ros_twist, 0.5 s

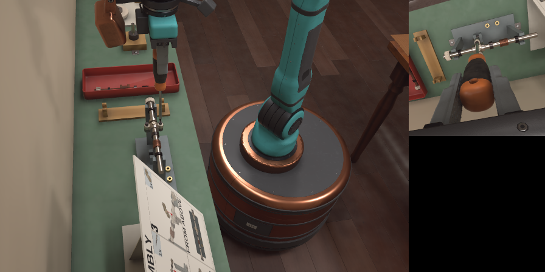R 597 218 1178, 0 0 -100, 18 98 0, 31. Camera 783 827 1684, -29 -59 -75, -93 36 8

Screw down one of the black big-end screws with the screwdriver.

twist: {linear: {x: 0.005, y: 0.003, z: 0.000}, angular: {x: 0.00, y: 0.01, z: -1.68}}
gripper: {position: 0.000}
